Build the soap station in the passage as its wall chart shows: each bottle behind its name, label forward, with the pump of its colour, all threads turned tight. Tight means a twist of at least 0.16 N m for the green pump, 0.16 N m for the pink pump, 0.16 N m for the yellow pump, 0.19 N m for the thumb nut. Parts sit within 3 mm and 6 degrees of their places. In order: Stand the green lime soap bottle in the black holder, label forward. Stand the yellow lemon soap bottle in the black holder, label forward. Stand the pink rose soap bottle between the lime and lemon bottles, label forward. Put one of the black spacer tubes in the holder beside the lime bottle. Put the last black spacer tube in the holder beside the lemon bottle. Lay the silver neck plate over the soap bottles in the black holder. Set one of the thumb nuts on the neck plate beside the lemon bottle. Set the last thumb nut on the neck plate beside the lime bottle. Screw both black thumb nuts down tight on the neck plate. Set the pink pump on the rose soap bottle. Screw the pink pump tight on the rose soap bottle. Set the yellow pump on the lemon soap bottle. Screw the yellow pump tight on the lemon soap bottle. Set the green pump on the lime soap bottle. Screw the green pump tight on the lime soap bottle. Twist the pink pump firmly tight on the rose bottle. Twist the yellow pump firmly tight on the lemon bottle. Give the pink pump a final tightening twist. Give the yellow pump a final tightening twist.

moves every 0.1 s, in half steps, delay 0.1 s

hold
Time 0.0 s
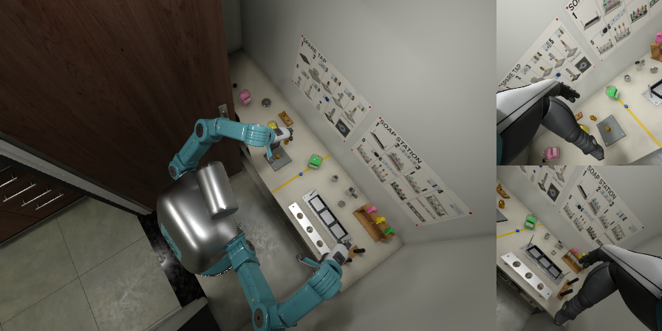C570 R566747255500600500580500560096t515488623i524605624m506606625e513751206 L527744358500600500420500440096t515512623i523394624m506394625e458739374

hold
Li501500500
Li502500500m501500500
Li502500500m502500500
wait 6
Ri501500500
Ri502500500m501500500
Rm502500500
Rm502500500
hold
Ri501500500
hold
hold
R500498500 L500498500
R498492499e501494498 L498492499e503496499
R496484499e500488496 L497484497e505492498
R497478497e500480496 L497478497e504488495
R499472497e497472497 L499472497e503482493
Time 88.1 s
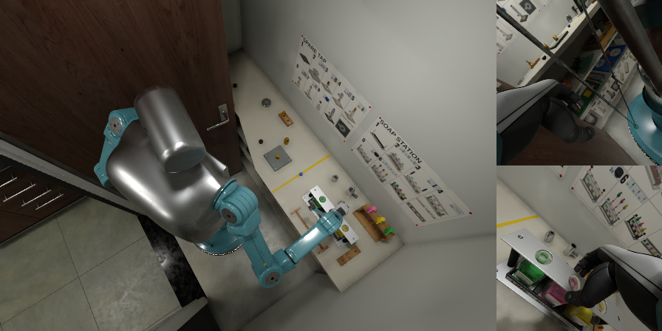C570 R591800299501600501584498554040t514520624i524575625m506575625e512756243 L425848375504600500402504480045t515483624i524424625m507423625e353759338

hold
hold
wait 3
R498498499
R498494499
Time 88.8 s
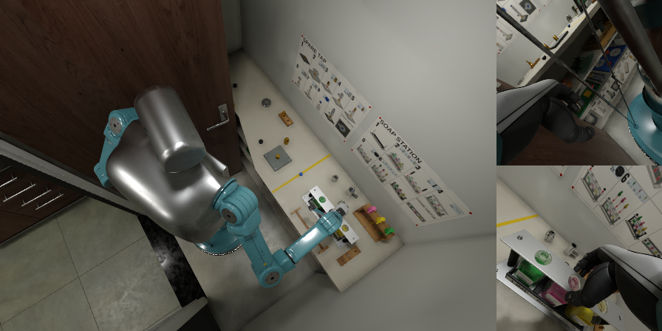C570 R591800299501600501584498554040t514520624i524575626m507575625e512757243 L425848375504600500402504480045t515483624i524424625m507423625e353759338

R500492500
R500492500
R500494500
R500496500
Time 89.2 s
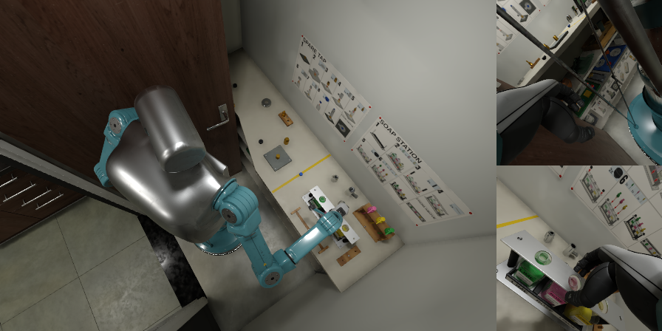C570 R591799299501600501584498554040t514520624i524575626m507575625e512756243 L425848375504600500402504480045t515483624i524424625m507423625e352759338

hold
hold
hold
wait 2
R500498500504500502500
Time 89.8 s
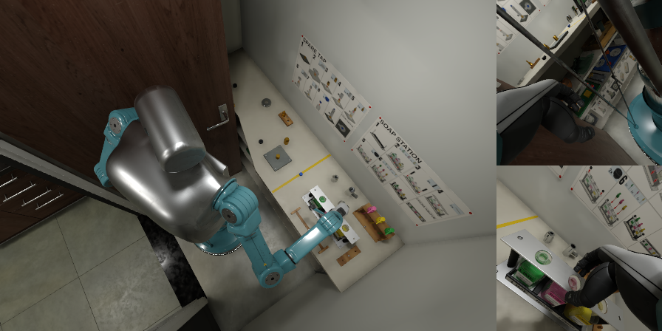C570 R591799299501600501584498554040t514520624i524575626m507575625e512756243 L425848375504600500402504480045t515483624i524424625m507423625e353759338

R500498500507500504500t502520495
hold
hold
hold
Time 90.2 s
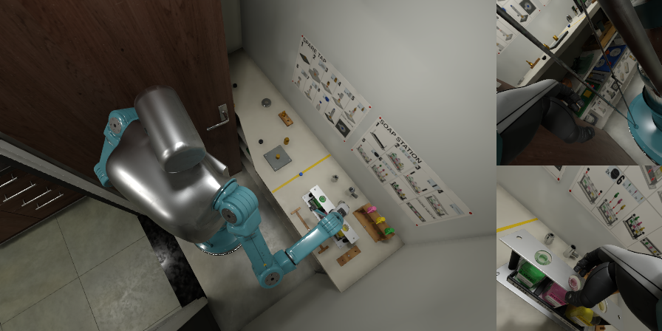C570 R591799300500600504584498554040t514520624i524575626m507576626e512756243 L425848375504600500402504480045t515483624i524424625m507423625e353759338

R500502500
R500504500
R500506500
R500506500
hold
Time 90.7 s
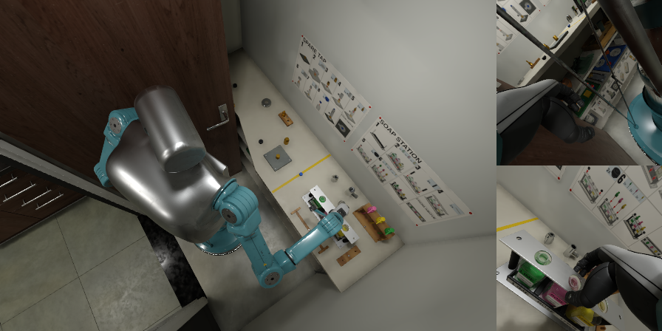C570 R591799300500600504584498554040t514520624i524575626m507576626e512756243 L425848375504600500402504480045t515483624i524424625m507423625e353759338

hold
hold
R498506499
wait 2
R498502499
R498498499
R500496500
R500494500t503520496i498490498
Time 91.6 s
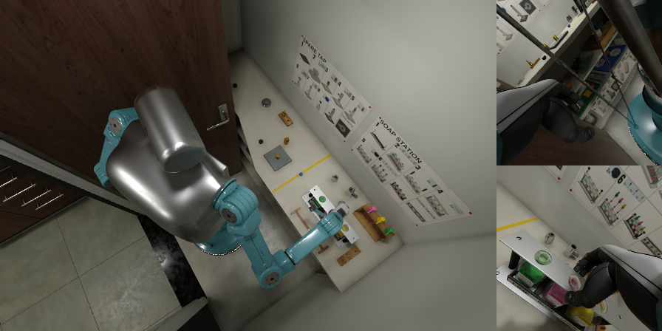C570 R591799299500600504584498554040t514520624i525575626m507576626e512756243 L425848375504600500402504480045t515483624i524424625m507423625e353759338

R500494500
R500496500
hold
hold
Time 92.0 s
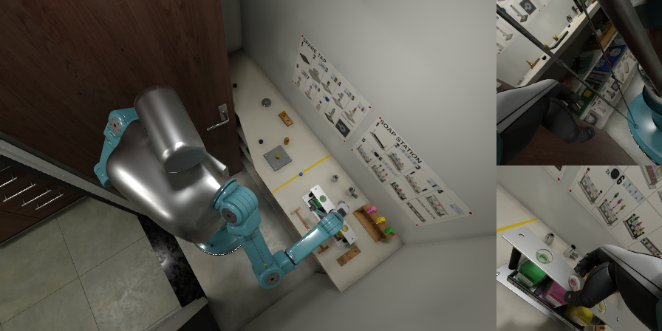C570 R591798299500600504584498554040t515519624i523575626m507575626e512756243 L425848375504600500402504480045t515483624i524424625m507423625e352759338

hold
hold
hold
R500500500496500498500
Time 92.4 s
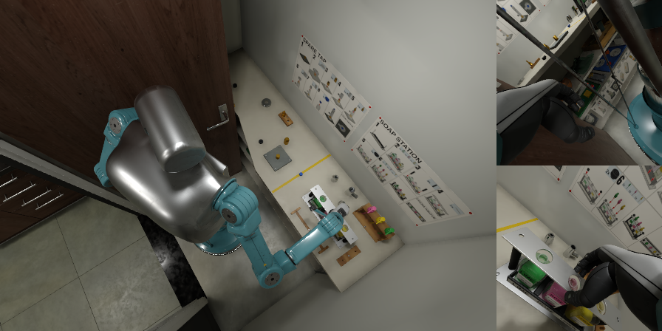C570 R591798299500600504584498554040t515519624i523575626m506575626e512756243 L425848375504600500402504480045t515483624i524424625m507423625e352759338

R500500500493500496500
hold
hold
R500500500
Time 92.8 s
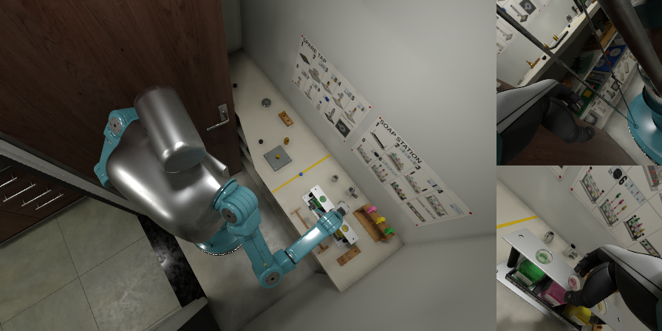C570 R591799299501600501584498554040t515519624i523575626m506575626e512756243 L425848375504600500402504480045t515483624i524424625m507423625e353759338

R500504500
R500506500
R499504502
R500504500
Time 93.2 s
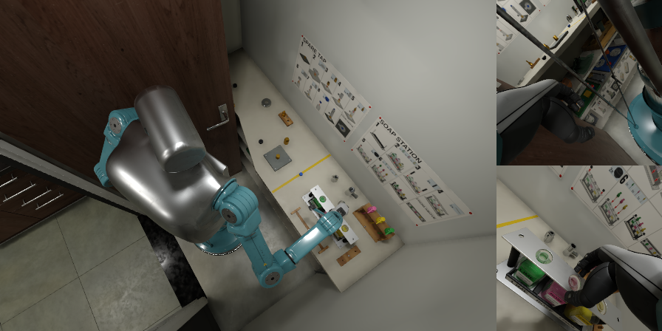C570 R591799299501600501584498554040t515519624i523575626m506575626e512756243 L425848375504600500402504480045t515483624i524424625m507423625e353759338

R500504500t501520496i500490498
hold
hold
hold
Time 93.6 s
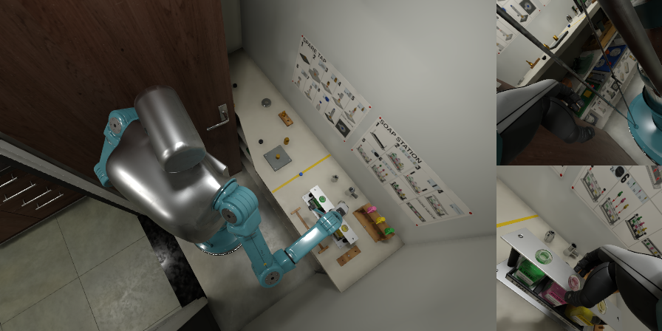C570 R591800299501600501584498554040t515519624i524575625m507575625e512756243 L425848375504600500402504480045t515483624i524424625m507423625e353759338

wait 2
R500506500
R500512500
R500514500
R500514500
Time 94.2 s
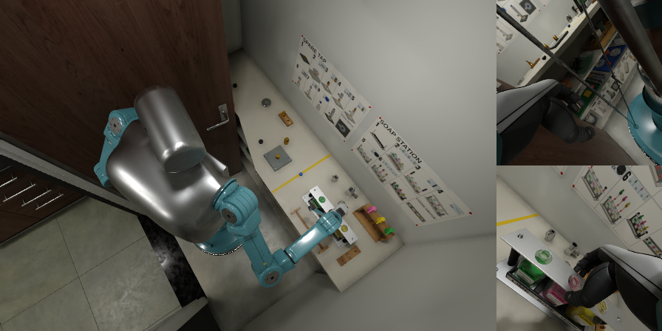C570 R591802299501600501584498553040t515519624i524575625m507575625e512757244 L425848375504600500402504480045t515483624i524424625m507423625e353759338

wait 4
Rt500510498i499495499m500495499
Rt499500500i500499500m500499500
R500498500t500499500i500501500m500501500
Rt500499500i500502500m500502500
Rt500499500i500503500m500503500
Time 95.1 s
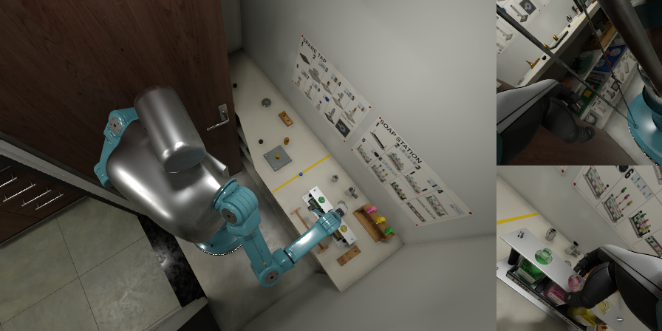C570 R591803299501600501584498554043t515517625i524575625m507576626e511757244 L425848375504600500402504480045t515483624i524424625m507423625e353759338

R500496500t500498500i500503500m500503500
R500480500t500494500i500505500m500505500
R496466503500498500500t500495500
R484470521500492500500
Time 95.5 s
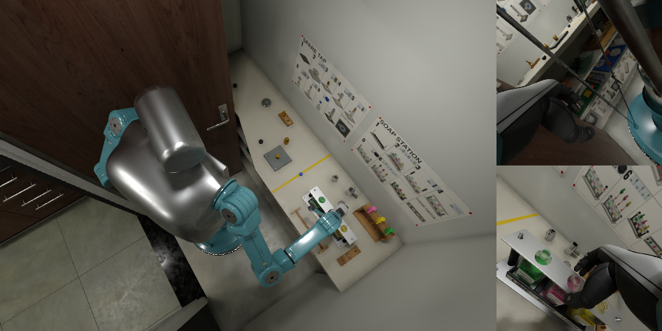C570 R591801299501600501584498554050t515515625i524579625m507580626e512757243 L425848375504600500402504480045t515483624i524424625m507423625e353759338

R469482540500486500500
R453492568500478500500
R435500588500470500500
R427506599500464500500t501500500e509516525
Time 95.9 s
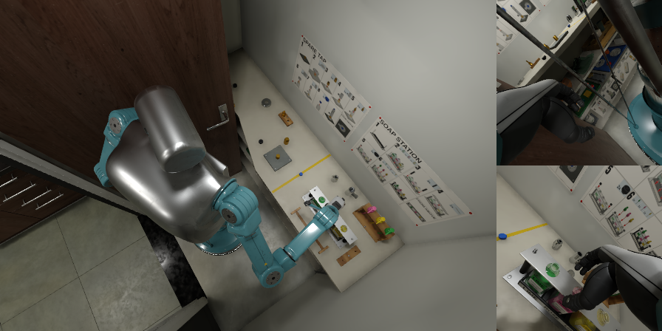C570 R585797308502600501579498562055t515511625i524582625m507582626e513756243 L425848375504600500402504480045t515483624i524424625m507423625e353759338

R426510601500462500500e514518530
R426512601501460503500e518516534
R427512599501460503500e522516539
R426514601502460501500
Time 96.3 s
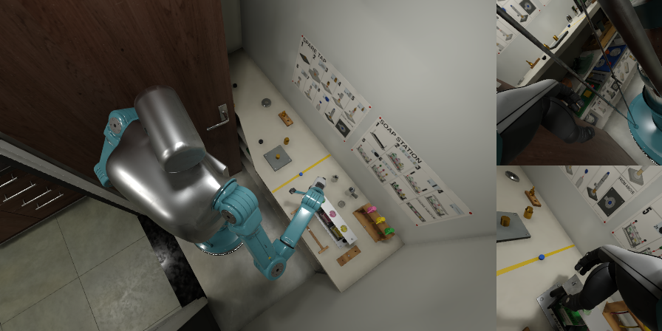C570 R569799330501600501559499581055t515511625i524582625m507582626e515760250 L425848375504600500402504480045t515483624i524424625m507423625e353759338

R424516600502458501500
R425516598502456501500
R425518598502456501500
R425518598502456501500
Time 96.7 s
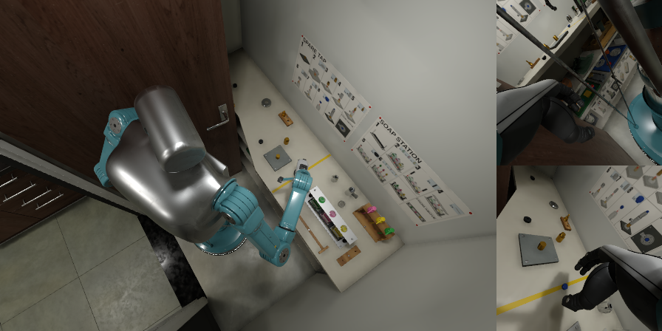C570 R553802351500600501531499595056t515511625i524582625m507582626e521764261 L425848375504600500402504480045t515483624i524424625m507423625e353759338

R425520598502454501500e509520584
R425522598502452501500
R425524598502452501500
R426524597502450501500
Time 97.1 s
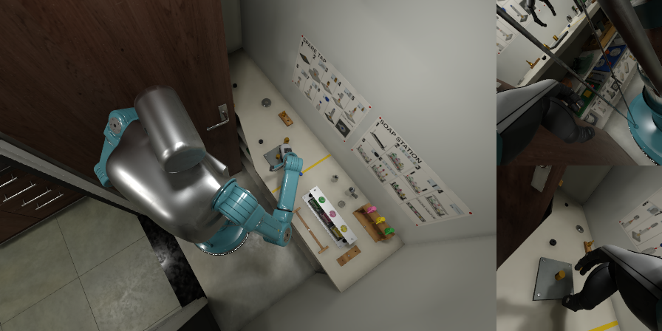C570 R535807375500600502492498600056t515511625i524582625m507582626e524768284 L425848375504600500402504480045t515483624i524424625m507423625e353759338

R424528596502450501500
R428532593502450501500
R433534584504452502500
R451532562504464502500
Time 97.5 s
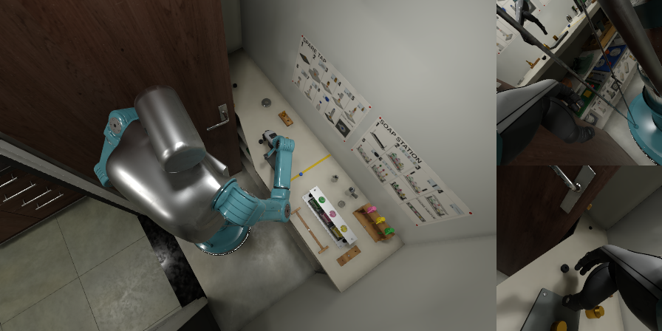C570 R521813393499600502460498592056t515511625i524582625m507582626e525767301 L425848375504600500402504480045t515483624i524424625m507423625e353759338

R471530537503478499500
R486520518501490498500
R494510508500496500500
hold
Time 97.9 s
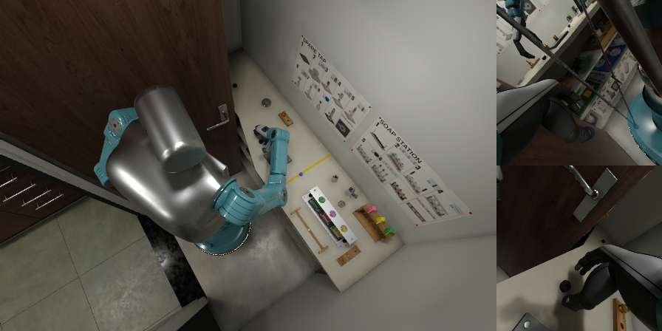C570 R513819403498600503443497582056t515511625i524582625m507582626e522765314 L425848375504600500402504480045t515483624i524424625m507423625e353759338

hold
hold
hold
hold
R500518496t500503500i500497500m500497500
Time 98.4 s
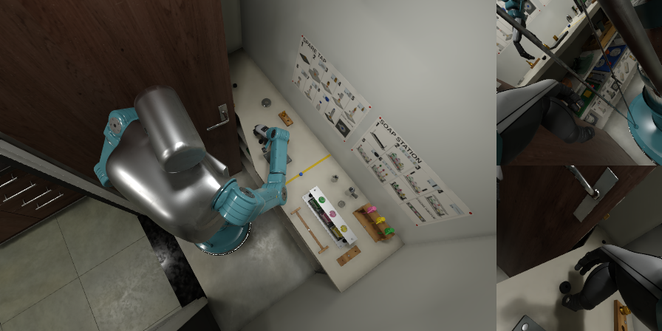C570 R513819403498600503443497582056t515511625i524582625m507582626e522765314 L425848375504600500402504480045t515483624i524424625m507423625e353759338

R501536494t500509500i500491500m500491500
R500542496t500512500i500488500m500487500
R500536500t500511500i499488500m500487500
R497522501t500510500i499487500m500487500
